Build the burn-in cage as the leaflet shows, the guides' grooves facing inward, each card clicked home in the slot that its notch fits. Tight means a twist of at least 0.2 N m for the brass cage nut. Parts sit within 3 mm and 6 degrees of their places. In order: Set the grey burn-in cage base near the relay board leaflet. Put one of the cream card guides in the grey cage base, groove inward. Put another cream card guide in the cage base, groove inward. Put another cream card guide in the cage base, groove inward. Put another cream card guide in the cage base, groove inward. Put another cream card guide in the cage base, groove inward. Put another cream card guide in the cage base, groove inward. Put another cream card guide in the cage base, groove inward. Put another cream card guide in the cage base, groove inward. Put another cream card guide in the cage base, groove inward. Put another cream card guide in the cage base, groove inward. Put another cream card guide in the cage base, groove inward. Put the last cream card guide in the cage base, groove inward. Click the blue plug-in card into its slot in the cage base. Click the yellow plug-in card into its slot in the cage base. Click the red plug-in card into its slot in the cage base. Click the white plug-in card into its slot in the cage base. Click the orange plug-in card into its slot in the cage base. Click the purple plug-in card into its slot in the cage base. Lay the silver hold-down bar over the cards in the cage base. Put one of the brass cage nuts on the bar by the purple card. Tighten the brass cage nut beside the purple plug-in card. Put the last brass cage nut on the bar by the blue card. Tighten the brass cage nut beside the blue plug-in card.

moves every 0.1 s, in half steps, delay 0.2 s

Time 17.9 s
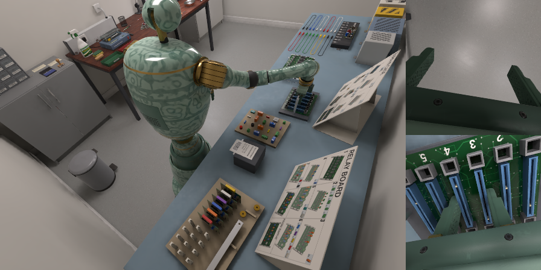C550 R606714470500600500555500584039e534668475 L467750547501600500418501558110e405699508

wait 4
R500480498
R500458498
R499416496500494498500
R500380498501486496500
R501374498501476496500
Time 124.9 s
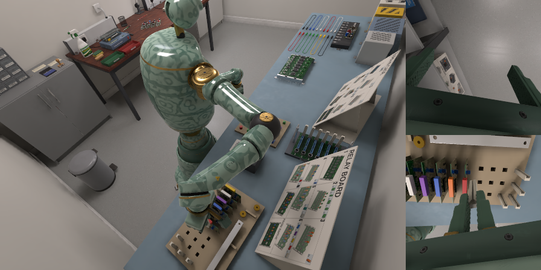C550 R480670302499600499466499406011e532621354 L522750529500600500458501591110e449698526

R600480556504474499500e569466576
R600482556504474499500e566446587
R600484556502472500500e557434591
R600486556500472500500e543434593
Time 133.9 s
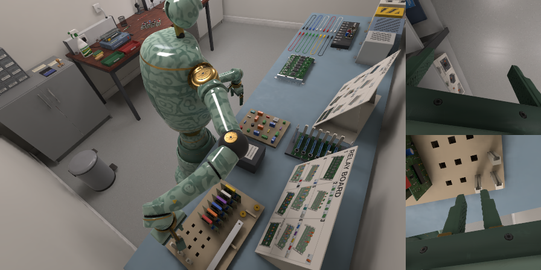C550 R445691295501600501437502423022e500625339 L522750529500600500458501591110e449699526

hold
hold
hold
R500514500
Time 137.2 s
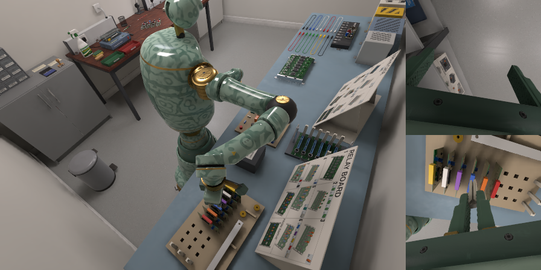C550 R494668320499600500488500401011e546611370 L522750529500600500458500591110e449699526

R597496553502474500500e526428592
R596498551502474500500e518434592
R596498551500472500500e515456591
R596500551500472500500e519486588
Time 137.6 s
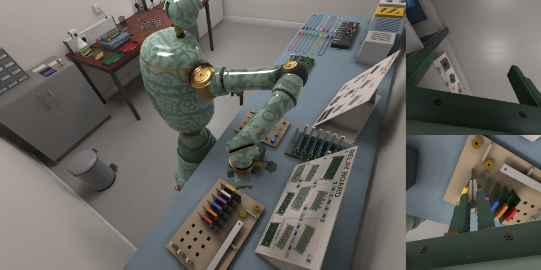C550 R515667331499600500508500400011e553596390 L522750529500600500458501591110e449699526

R596502551502474500500
R596504551501474498500
R596502551500472498500
R596502551500472500500
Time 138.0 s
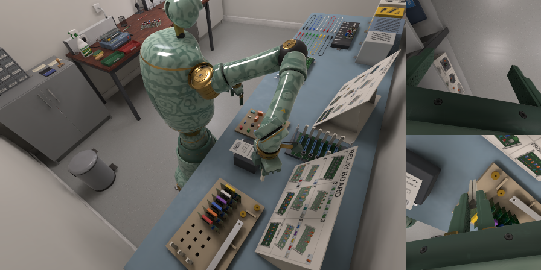C550 R533668340499600500525500403011e557595409 L522750529500600500458501591110e449698526

R597504553502474500500
R596506551502474500500
R596506551501472498500
R595506552500472498500
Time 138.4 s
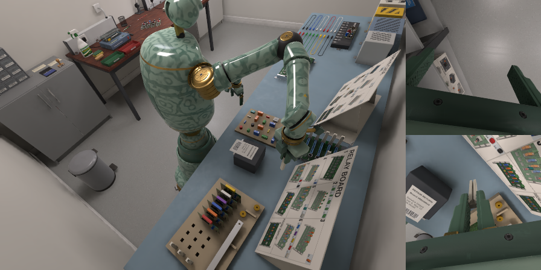C550 R557669353499600500546501411011e557597424 L522750529500600500458501591110e449698526

R596508551500474498500e501522539
R596510549500474500500e501526531
R596514549500474500500e502526524
R592520548501474498500e503526514
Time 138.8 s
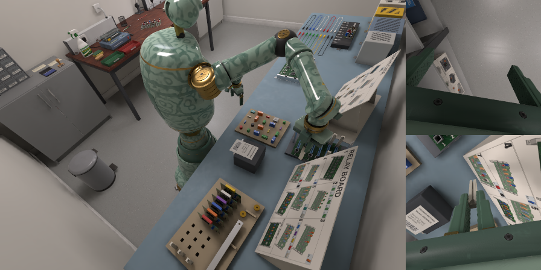C550 R578671364499600500563501423011e557602432 L522750529500600500458501591110e449698526

R582536544501472498500
R570552535500472498500
R541566517500476498500
R513572503501482498500
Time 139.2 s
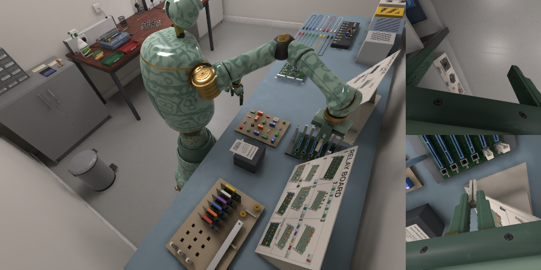C550 R595678373499600500578501437011e559609434 L522750529500600500458501591110e449698526

R500560498501488498500
R498538499500494500500
R498518499
hold
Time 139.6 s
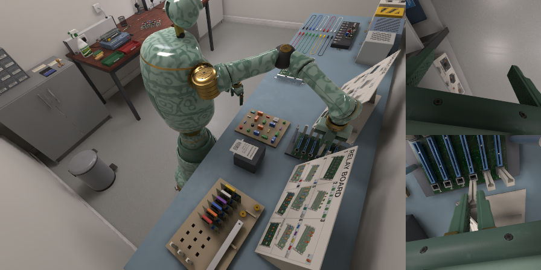C550 R597690374499600500583501445011e560616433 L522750529500600500458501591110e449698526

hold
hold
hold
hold
R498504500500500498500
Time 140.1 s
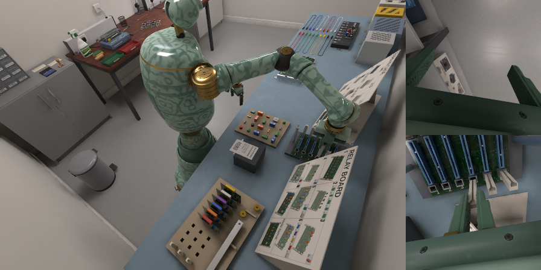C550 R597692374499600500584501445011e560617433 L522750529500600500458501591110e449698526

R498508500
R498510500
R500508500
R500508500
R500508500
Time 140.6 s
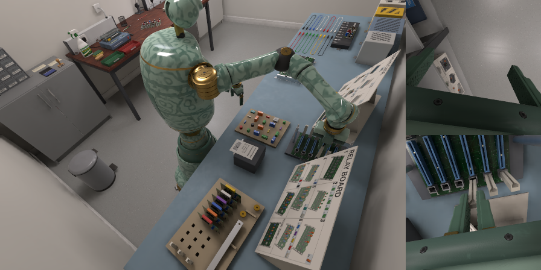C550 R597694374500600500584500445011e560618433 L522750529500600500458501591110e449698526

R500510500
R500510500
R498508500
R498508500
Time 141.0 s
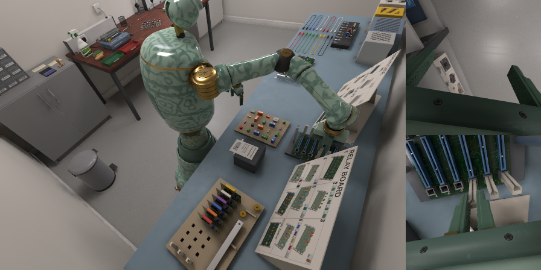C550 R597696374500600500584500445011e560620433 L522750529500600500458501591110e449698526

R500510500
R500508500
R500504500
hold
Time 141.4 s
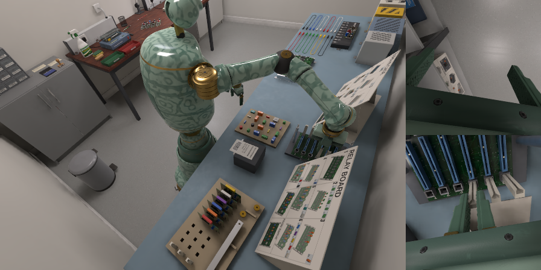C550 R597698374500600500584500445011e560621433 L522750529500600500458501591110e449698526

hold
R498500500500500498511
hold
hold
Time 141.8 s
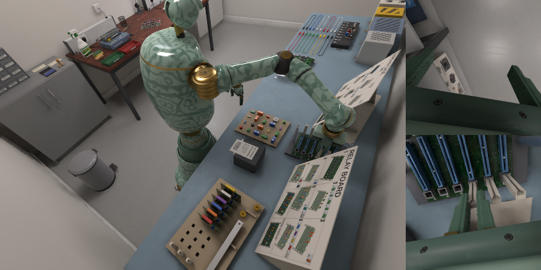C550 R597698374500600500584500445020e560621433 L522750529500600500458501591110e449698526

hold
R500486498
R500464498
R498436500500504500500
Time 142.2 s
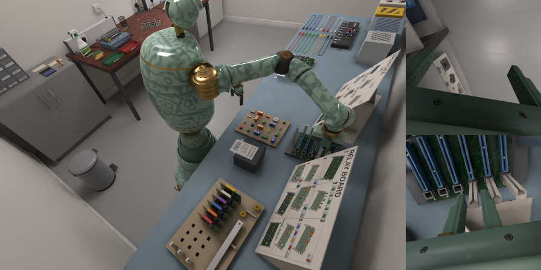C550 R597696374501600500584499445022e560620433 L522750529500600500458501591110e449698526

R499414502500514500500
R488410493500522500500
R465420475500526502500
R440442457502528501500
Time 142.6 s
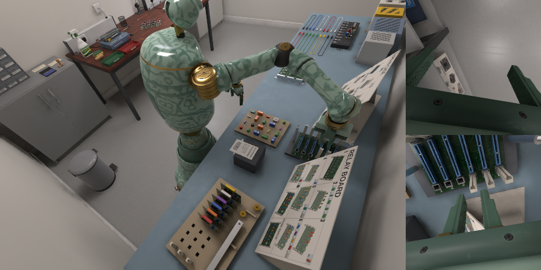C550 R595679373501600499577499436022e559611435 L522750529500600500458501591110e449698526

R421468443502530500500
R409488437500528500500
R407498436500528502500
R407500436500528502500
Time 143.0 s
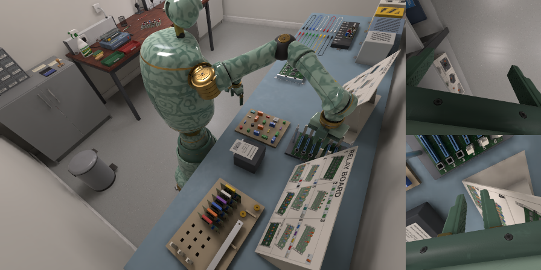C550 R578673361501600500562499421022e558603431 L522750529500600500458501591110e449698526

R406502434500528500500
R407504436498530500500
R409504435499530502500
R409506435500528502500e503508434
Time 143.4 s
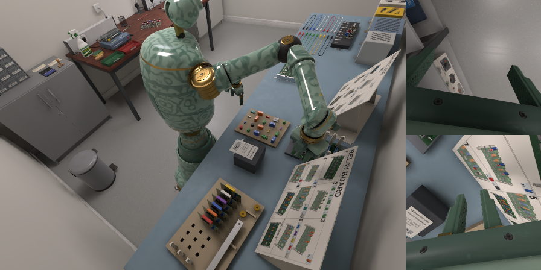C550 R561674349501600500545500411022e559601420 L522750529500600500458501591110e449698526

R407506436500528500500
R407508436500528500500
R409506435500528500500
R409508435498528500500
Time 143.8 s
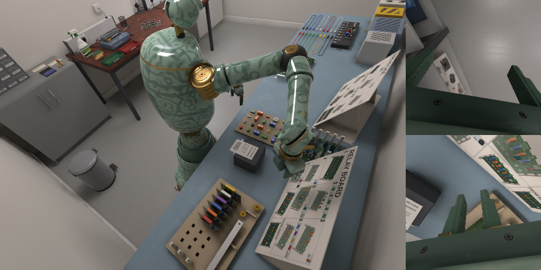C550 R539675334501600500523500403022e558602403 L522750529500600499458501591110e449699526

R409508435498528500500
R409510435500528502500
R407510436500530502500
R407510436498530500500
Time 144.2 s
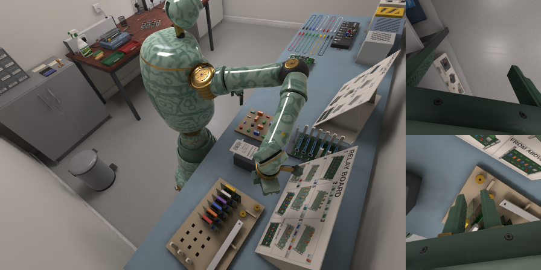C550 R519677320500600501502501400022e553604384 L522750529500600499458501591110e449699526

R409510435498528500500
R409510435498528500500
R409510435500528500500
R409512435500528500500
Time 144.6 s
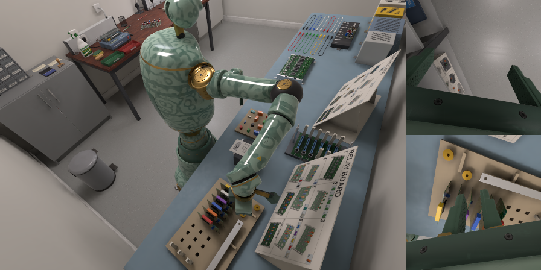C550 R499680306500600500480500402022e542608366 L522750529500600499458501591110e449699526

R409514435498528500500
R410514435498530500500
R410516435498530500500
R410518435498528500500
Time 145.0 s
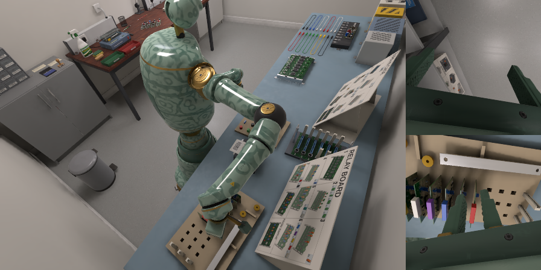C550 R482682294500600501462501407022e526616350 L522750529500600499458501591110e449699526

R410520433498528499500
R415524438498526499500
R428526447498524500500
R448526461498518500500
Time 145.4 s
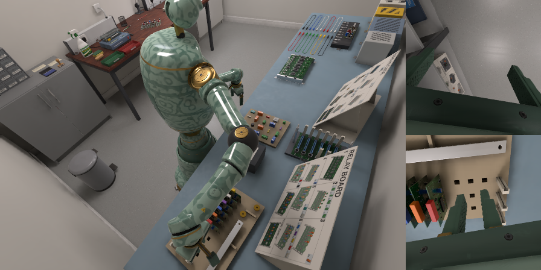C550 R461688280500600501442501418022e503626340 L522750529500600500458501591110e449699526

R469524474498510500500
R486518485
hold
R501502498498500499500
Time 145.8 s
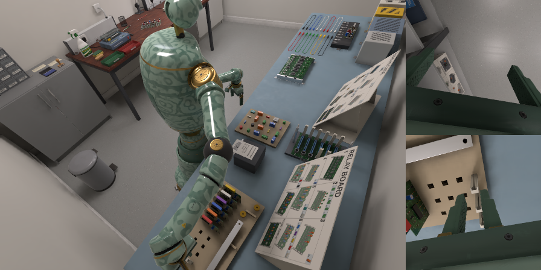C550 R454692275500600501437501422022e489630338 L522750529500600500458501591110e449699526

hold
hold
R500512500498502500500
R502526501
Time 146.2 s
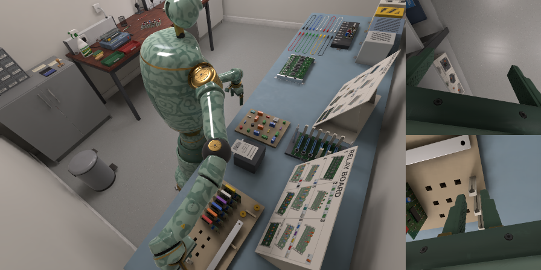C550 R454693275500600500437500422022e489630338 L522750529500600500458501591110e449699526

R502532501
R500532500
R498524500
R500514500
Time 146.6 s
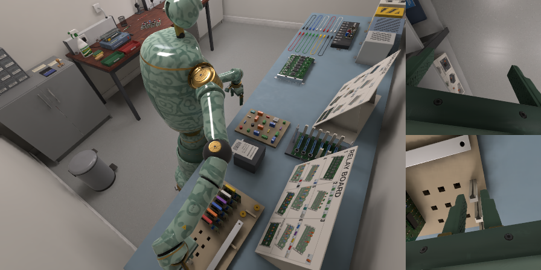C550 R455700275500600500436500423022e489632338 L522750529500600500458501591110e449699526

hold
hold
R500500500
R500500500500500500485
hold
